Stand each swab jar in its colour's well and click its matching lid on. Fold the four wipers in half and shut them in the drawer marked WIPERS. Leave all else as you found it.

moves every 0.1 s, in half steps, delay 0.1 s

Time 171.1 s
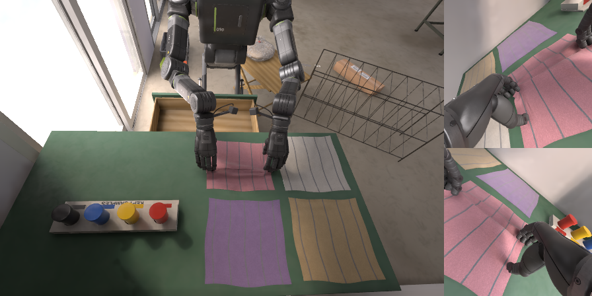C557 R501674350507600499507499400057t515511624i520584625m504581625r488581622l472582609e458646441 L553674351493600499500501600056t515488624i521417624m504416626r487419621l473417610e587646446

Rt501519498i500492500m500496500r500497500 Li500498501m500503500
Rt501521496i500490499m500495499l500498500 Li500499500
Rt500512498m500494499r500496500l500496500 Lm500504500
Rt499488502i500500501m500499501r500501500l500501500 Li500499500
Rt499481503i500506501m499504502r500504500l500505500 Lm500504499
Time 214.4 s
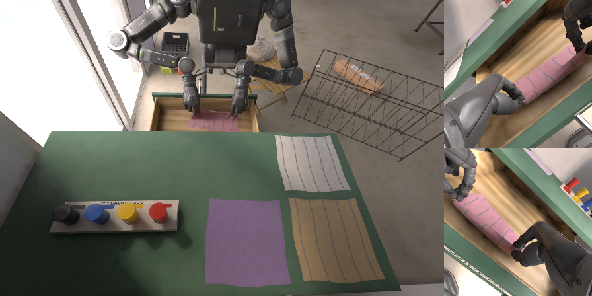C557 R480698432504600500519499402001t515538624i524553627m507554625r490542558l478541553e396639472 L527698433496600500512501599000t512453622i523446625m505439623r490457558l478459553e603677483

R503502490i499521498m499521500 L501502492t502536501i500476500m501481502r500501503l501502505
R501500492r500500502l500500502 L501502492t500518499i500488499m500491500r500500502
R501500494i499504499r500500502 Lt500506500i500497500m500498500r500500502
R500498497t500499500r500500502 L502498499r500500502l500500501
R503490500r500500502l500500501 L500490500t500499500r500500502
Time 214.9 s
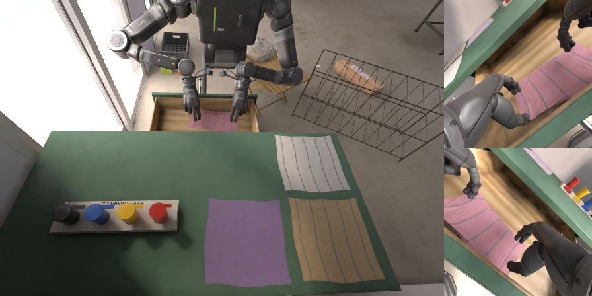C557 R480699430504600499519499402052t515513624i524580625m506580626r490541563l478540558e396639471 L527699431496600500512501599054t515488624i524419625m506419625r490459564l479461559e603676483

R501480502r500500502 L502482499
R502466499l501499501e499480491 L502466499e498490480
R500452497 L502450496r500500501
R501436492 L501436492
R500428486501502502500 L503430488500498500500
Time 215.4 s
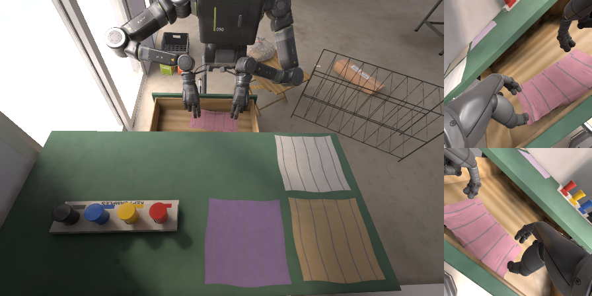C557 R480692430504600499519499402052t515513625i524580625m506580626r490541566l479539560e396635470 L527692430496600500512501599052t515487624i524420625m506419625r490459566l478461560e602675479

R499428474500506503500 L505428479499496498500
R498432467500508503500 L506430471500494497500
R497436461500508503500 L508432463500492497500
R497436458501508502500 L509436461502492499500
R497438455500506500500e511466477 L510438459500492500500
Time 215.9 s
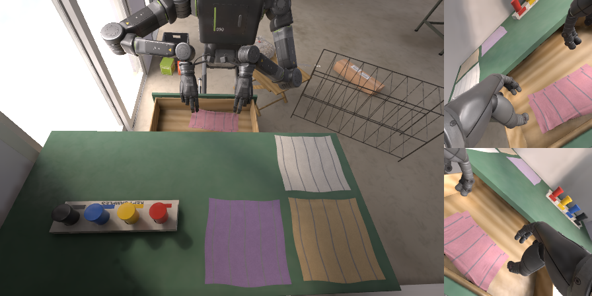C557 R479675422502600499514499401052t515513625i524580625m506580626r490541566l479539560e397629466 L528675423497600500508501600052t515487624i524420625m506419625r490459566l478461560e596670468

R499440454498506501500 L509440457499494498500
R501442453 L506440454499496498500
R504442453 L505442452e487458458
R503448456 L503450456e492460464
R504454460 L502456462
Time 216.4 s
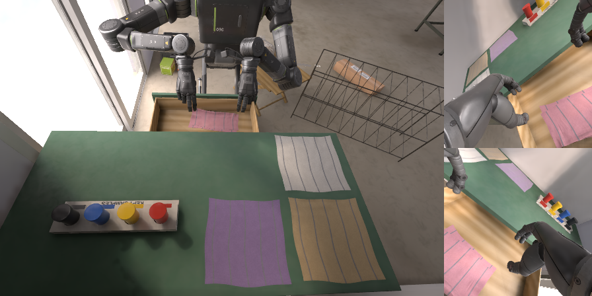C557 R478661410501600499511499401052t515513625i524580625m506580626r490541566l479539560e399622460 L530661412498600500504500600052t515487624i524420625m506419625r490459566l478461560e591661458

R502468472 L503468473
R503478483 L503478483
L503490493
R503494500
R501498502 L501498502
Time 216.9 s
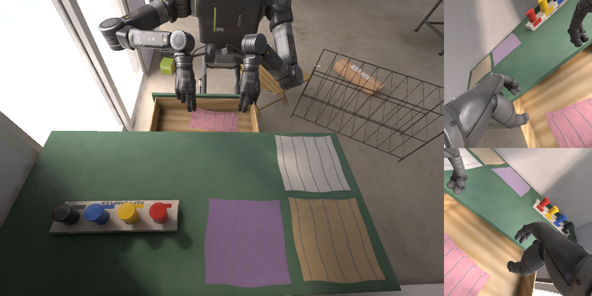C557 R479655404501600499511499401052t515513625i524580625m506580626r490541566l479539560e402619457 L530655406498600500504500600052t515487624i524420625m506419625r490459566l478461560e590655453

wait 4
R502498503 L502498503
hold
hold
hold
B500503500
B500512500
B500525500
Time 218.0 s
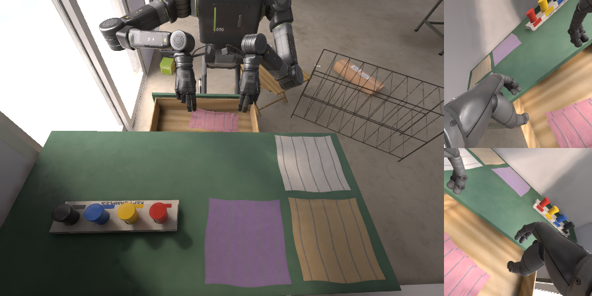C557 R479655404502600499511499401052t515513625i524580625m506580626r490541566l479539560e402619457 L530655406498600499504501600052t515487624i524420625m506419625r490459566l478461560e590656453

B500539500
B500550501
B500559501
B501564500
B501567500
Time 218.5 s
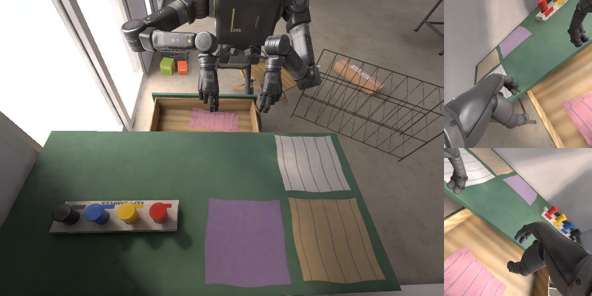C557 R503655405501600499511499401052t515513625i524580625m506580626r490541566l479539560e423619457 L555655407498600499504501600052t515487624i524420625m506419625r490459566l478461560e611656454

L497498502 B501567500
B500563501
B500556500
B500547500
B500535500
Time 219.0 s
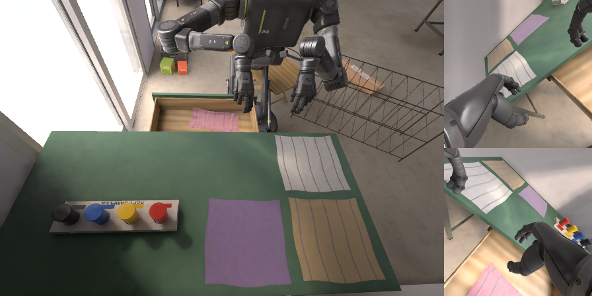C557 R536655406501600499511499401052t515513625i524580625m506580626r490541566l479539560e455619459 L587655408498600499504501600052t515487624i524420625m506419625r490459566l478461560e644656455

B500523501
B500510500
hold
B500500500
hold
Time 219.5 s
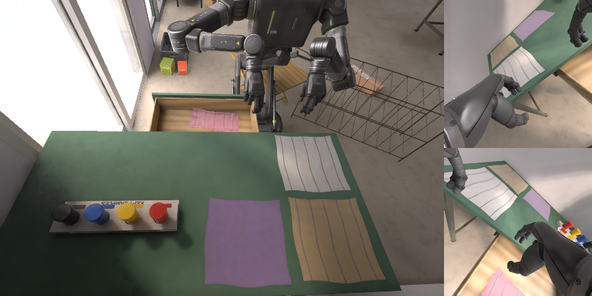C557 R543655406501600499511499401052t515513625i524580625m506580626r490541566l479539560e465619459 L594655408498600499504501600052t515487624i524420625m506419625r490459566l478461560e654656455

hold
hold
hold
hold
hold
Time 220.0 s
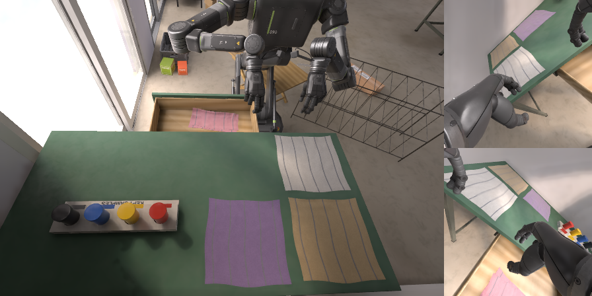C557 R544655406501600499511499401052t515513625i524580625m506580626r490541566l479539560e466619459 L595655408498600499503501600052t515487624i524420625m506419625r490459566l478461560e654656455

hold
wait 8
B500499500
B500497500
B500495500
B500495500
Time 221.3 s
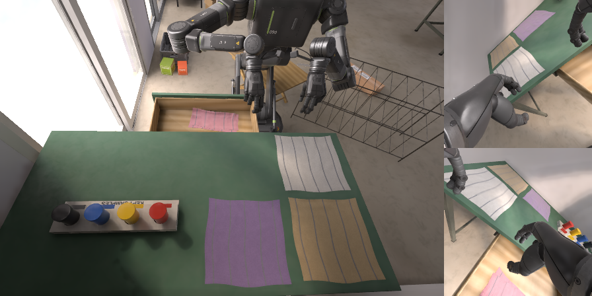C557 R543655406501600499511499401052t515513625i524580625m506580626r490541566l479539560e466619459 L594655408498600499504501600052t515487624i524420625m506419625r490459566l478461560e654656455

B500500500
R504498499 L504498499
R513498493 L513500493
R517500483 L518502480
R515504470 L515504470
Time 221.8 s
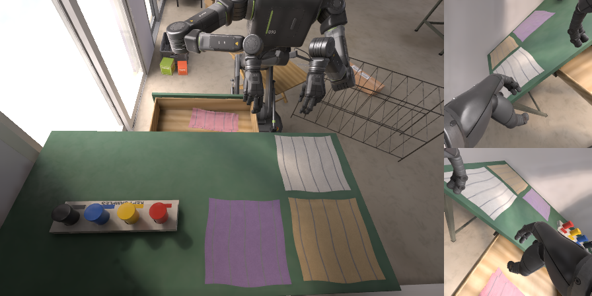C557 R543655405501600499511499401052t515513625i524580625m506580626r490541566l479539560e466619458 L594655408498600499503501600052t515487624i524420625m506419625r490459566l478461560e654656455

R523508457 L523506457
R530508446 L535508446
R537510439 L542510438
R542510435 L544510434
R542510435 L541510434
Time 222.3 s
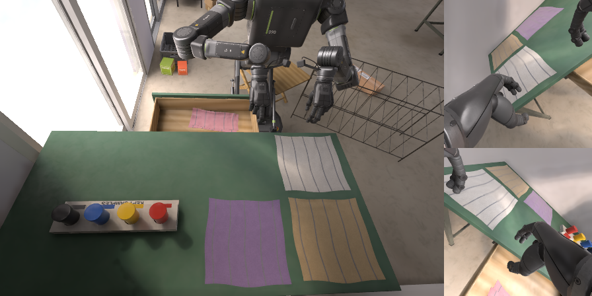C557 R549658394501600499511499401052t515513625i524580625m506580626r490541566l479539560e474620451 L601657396498600500504500600052t515487624i524420625m506419625r490459566l478461560e657654455

R540508435e554500466 L541510434
R538508433e556498468 L540510435
R538508433e560500470 L541510437
R540510435499502498500e563502472 L541510437
R540510435 L541510434
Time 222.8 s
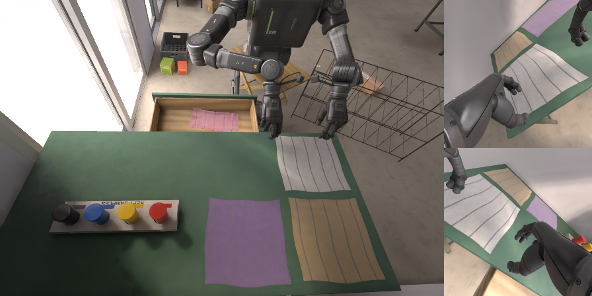C557 R559661377501600500511499401052t515513625i524580625m506580626r490541566l479539560e488621443 L611661379498600500504500600052t515487624i524420625m506419625r490459566l478461560e660651454

R540510435 L540510435
R538510433 L540510435
R536514437 L536512437497500500500
R531518441 L531518441
R522526455 L521526453
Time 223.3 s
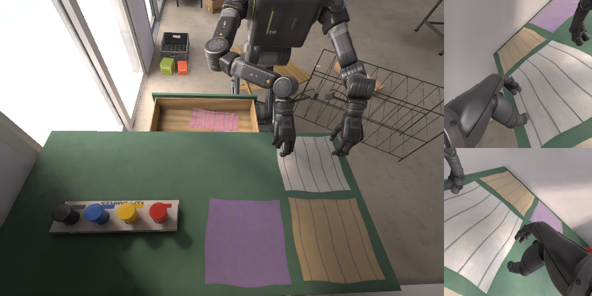C557 R569664360502600500510500401052t515513625i524580625m506580626r490541566l479539560e505621437 L621664362498600500504500600052t515487624i524420625m506419625r490459566l478461560e658645450

R511534470 L511534470
R501534487 L501534487
R498524497 L500526497
R498514501 L498516501
R500512503 L500512503
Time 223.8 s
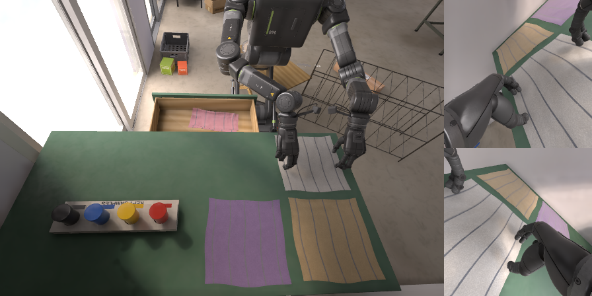C557 R572672352502600499510499401052t515513625i524580625m506580626r490541566l479539560e514624436 L624672354498600499504501600052t515487624i524420625m506419625r490459566l478461560e655644449

R500512503 L500510503
R500508503 L500508503
R500504503 L500504503
R500502503 L500502503
hold
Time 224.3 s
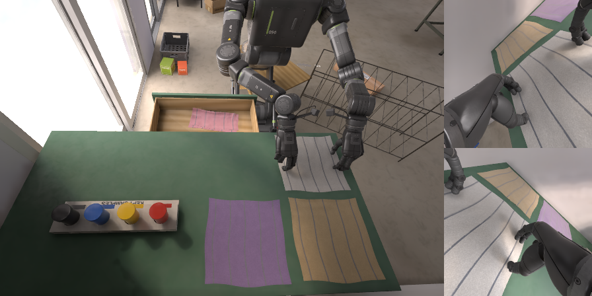C557 R572674352502600499510499401052t515513625i524580625m506580625r490541566l479539560e514626436 L624674354498600499504501600052t515487624i524420625m506419625r490459566l478461560e655646450

hold
Rt500504500i500496500m500496500 Lt500496500i500504500m500504500
Rt500510500i500490500m500490500 Lt500491500i500510500m500510500
Rt500512500i500488500m500488500 Lt500488500i500512500m500512500
Rt500512500i500493500m500489500 Lt500489500i500506500m500511500
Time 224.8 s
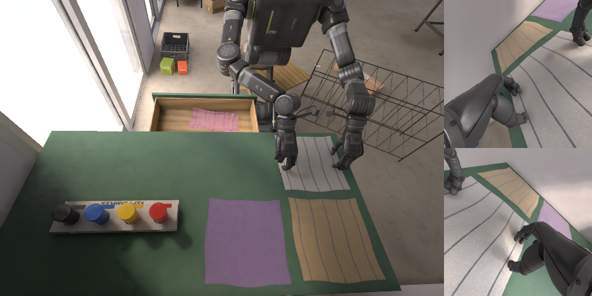C557 R572674352502600499510499401043t515517625i524573625m506576626r490541566l479539560e515626436 L624674354498600499504501600043t515483624i524427626m506425626r490459566l478461560e655646450

Rt500505499i500495500 Lt500494500i500505500m500505500
R498502501t501505499i500498500m500498499 Lt500498499
Rt501510498i499495499m500495498r500500498l500500498 Lt501491498i499506499m500504499r500500498l501500499
Rt501515497i499493499m500493498r500500497 Lt501485497i499508498m500507498r500500497l501500497
Ri499494499m500494498l501500497 Lt501485497i499507498r500500497
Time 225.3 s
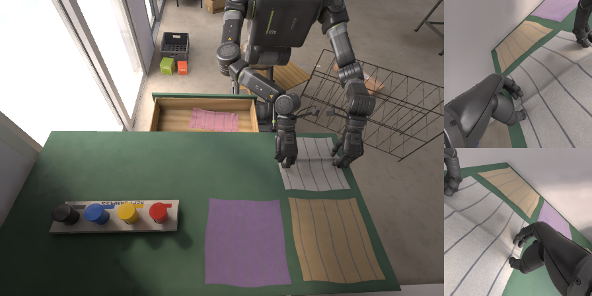C557 R572674352502600499510499401026t515524624i523565625m506565624r490540564l479539558e515626436 L624675354498600499504501600025t515475624i523436625m506434625r490459565l479461559e655646450

Rt501512497i500495499m500495499r500500497 Lt501490498i500505499m500506498r500500497l501500497
Rt501505499r500500497l501501497 Lt500496499i500503500r500500497
Rt500500501r500500497 Lt500500501m500503500r500500497l501499498
Rt500497502m500500501r500500497l500500498 Lt499502501m500501501r500500497l500500498
Ri500499501l500500498 Lt499503501i500501500l500500498
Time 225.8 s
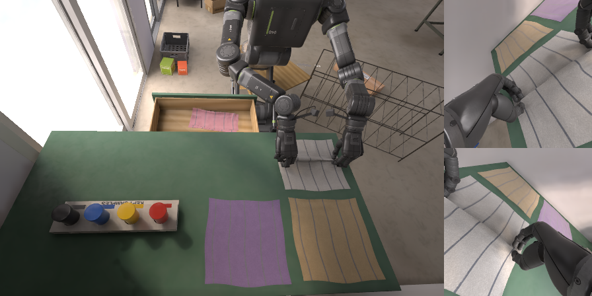C557 R572675352502600499510499401007t516537622i523559624m506559623r490540560l479540554e514626436 L624675354498600499504501600007t516464622i523442624m506441623r490460560l479460555e655646450

Rt500497501i500500501r499501498 Lt499503501r500499498l500499498
Rt499496501m500500501r499502500l500501500 Lt500503501i500500501m500500501l500499499
Rr500501501l500501501 Lt500503501m500499501r499499501l500499501
Rr500500503l500500502 Lr500500502l500500502
Rt500497501l500499502 Lr500500503l500501503
Rt500498501r500499503l500499502 Lr500500503
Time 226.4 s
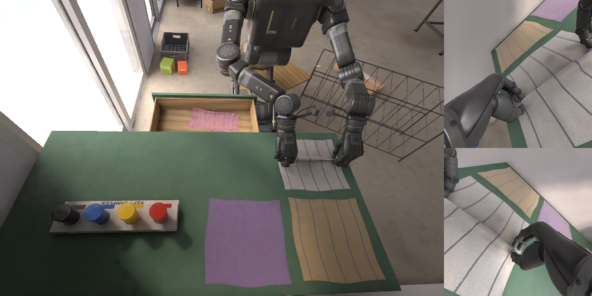C557 R572674352502600499510499401010t515534623i523558625m506559624r490541560l479540555e514626436 L624675354498600499504501600011t515467623i523443625m506441624r490459560l479460554e655646450

Rt500502500i500498500m500498500 Lt500497500i500502500m500502500
Rt500508498i500495499m500496499r500500499l501500500 Lt500492498i500504499m500504499r500500499l500499499
Rt501511497i499494499m500494498r500500497l501501498 Lt501489497i499506498m500506498r500500497l501499498
Rt501510497i499495499m500495498 Lt501490497i499506498m500506498l501499498
Ri499495499m500496499r500501497l500501498 Lr500499497l500499498
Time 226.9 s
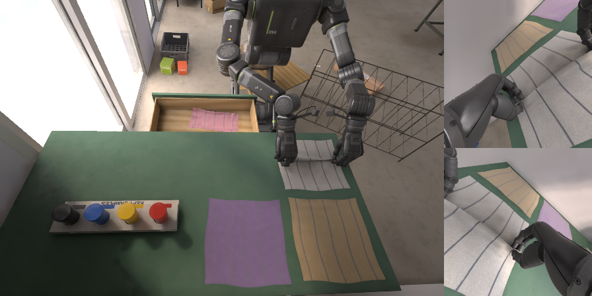C557 R572675352502600499510499401000t516540622i523555624m506555623r490541560l479540555e514626436 L624675354498600499504501600000t516460622i523446624m506445623r490459560l479460554e655646450

Rt500507498m500496499l500501498 Ll500499498
Rr500501498l500501498 Lt500494498i500505498m499503499r500499498l500499498
Rt501508497i500495498m499496498r500501498l500501498 Lr500499498
Rt501509497m499495498 Li499505499
R498498501r499501499 Lm500503499l500500499
R498494501 L498494501t501493498
R500488503 L500490500i499505498m500503499
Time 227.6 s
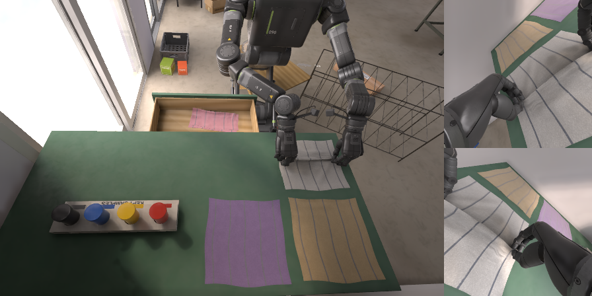C557 R572674352502600499510499401000t516540623i524553624m506552623r490542556l478542551e514626436 L624675354498600499504501600000t516460622i523447625m506447623r490457556l478458551e655646450

R500484503 L501484502m500503499
R500480503 L500478503t501492498i499506498
R500478503e502484496 L500476503m500503499
R500474503 L500474503
R498472501 L500474503t501491497i499507498m500504498
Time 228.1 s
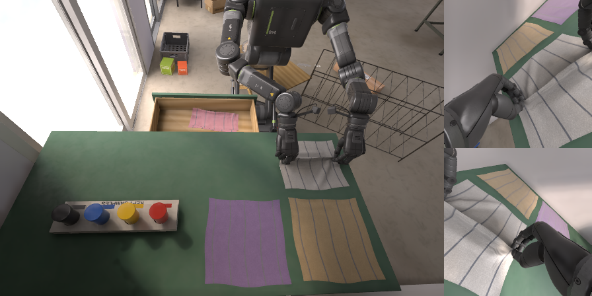C557 R572671352502600499510499401000t516540623i524553624m506552623r490543556l478542551e514624436 L624671354498600499504501600000t516460623i523447625m506448624r490457556l478458551e655645449

R498472501 L500472503
R500472503 L498472501
R500476503 L498474501m499505498
R500484503
L500492503
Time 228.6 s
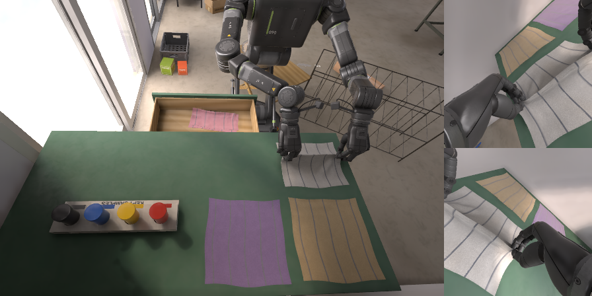C557 R572665352502600499510499401000t516540622i524553624m506552623r490543556l478542551e513621436 L624665354498600499504501600000t516460623i524448625m506448624r490457556l478458551e655642448

Li498507497
hold
hold
L500498503
hold
R497498502 L498498504
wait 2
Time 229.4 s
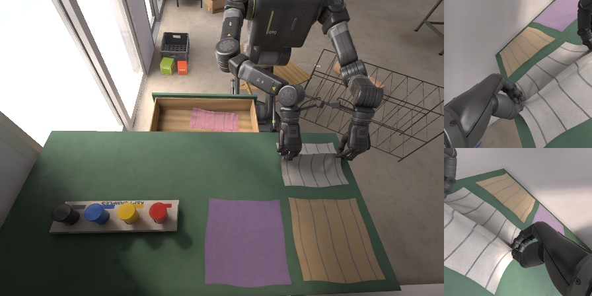C557 R571665352502600499510499401000t516540623i524553624m506552623r490543556l478542551e513620436 L623665354498600499504501600000t516460623i524448625m506449624r490457556l478458551e655642448

hold
R500494503 L498496501
R500492503 L498492501
R500486503 L498484501
R500482503 L500480503
R500474503 L500472503
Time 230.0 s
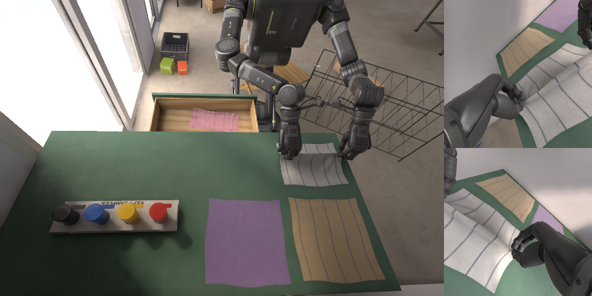C557 R571663352502600499510499401000t516540622i524553624m506552623r490543556l478542551e513620435 L623663354498600499504501600000t516460623i524448625m506449624r490457556l478458551e655641448

R500468503 L498468504
R501462502 L497462502e501476492
R502458503 L497460502
R501458504 L500458503
R500458507 L499458506
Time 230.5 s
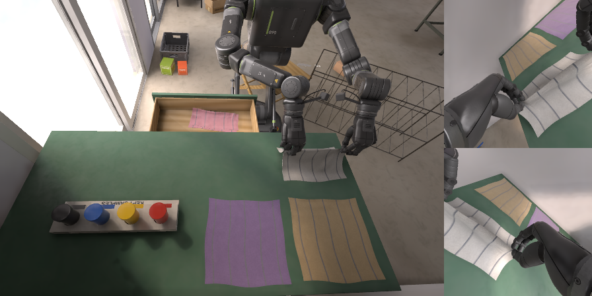C557 R572655353502600499510499401000t516540622i524553624m506552623r490543556l478542551e514616435 L623655354498600499504501600000t516460623i524448625m506449624r490457556l478458551e656637446

R500456507 L497456507
R500458507 L499456508
R500458507 L499458508
R500458510 L499460508
R500462510e500476500 L499460508
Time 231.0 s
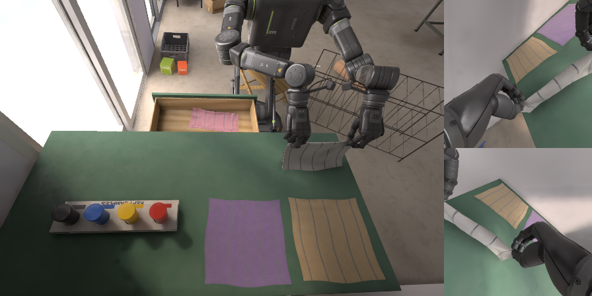C557 R572645354502600499510499401000t516540622i524553624m506552623r490543556l478542551e514612435 L623645356498600499504501600000t516460623i524448625m506449624r490457556l478458551e655632444

R499466508 L497464510
R497472507 L499470508
R499476506 L499476506
R501482504 L501484504
R501490504 L498488504
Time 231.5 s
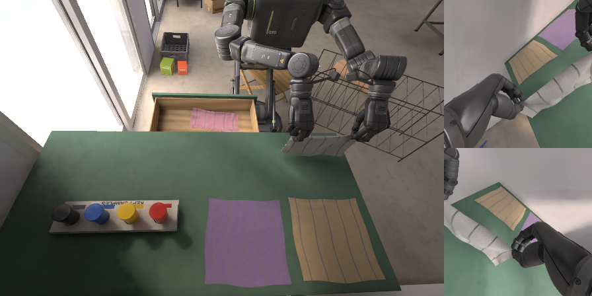C557 R572638355502600499510499401000t516540622i524553624m506552623r490543556l478542551e513607435 L623638357498600499504501600000t516460623i524448625m506449624r490457556l478458551e655629443

hold
hold
hold
hold
hold
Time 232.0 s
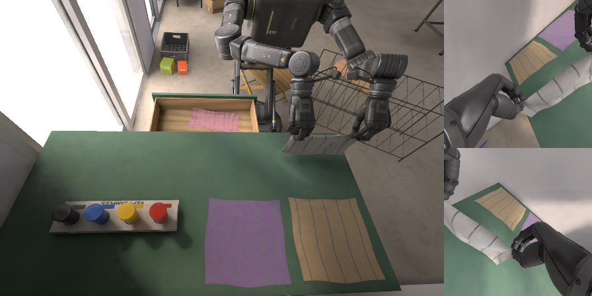C557 R572638355502600499510499401000t516540622i524553624m506552623r490543556l478542551e513607435 L623638357498600499504501600000t516460623i524448625m506449624r490457556l478458551e655628443

hold
hold
hold
hold
R500496503
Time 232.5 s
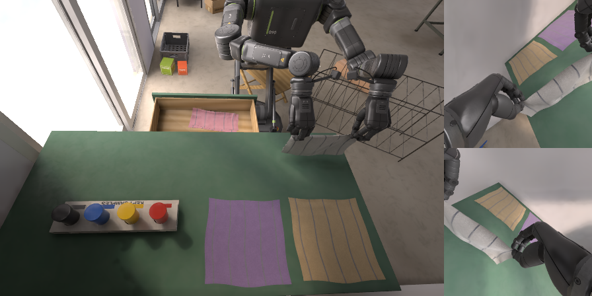C557 R572638355502600499510499401000t516540622i524553624m506552623r490543556l478542551e513607435 L623638357498600499504501600000t516460623i524448625m506449624r490457556l478458551e655628443

hold
hold
hold
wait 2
B501496500
B503487500
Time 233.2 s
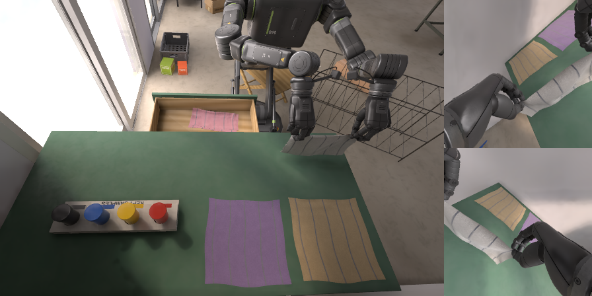C557 R572638355502600499510499401000t516540622i524553624m506552623r490543556l478542551e513607435 L623638357498600499504501600000t516460623i524448625m506449624r490457556l478458551e655628443

B506474500
B509461500
B512451499
B514443499
B515438499
